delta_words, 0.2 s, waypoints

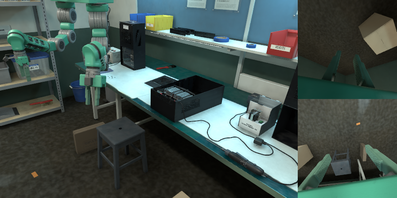R -781 485 1299, 0 100 0, -69 0 72, 104. L -256 464 881, -5 94 -33, 95 -6 -31, 36. Base. Camera 1454, 0 44 90, 100 -1 0

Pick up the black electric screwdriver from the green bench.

R right 0 L right 0 B500500500
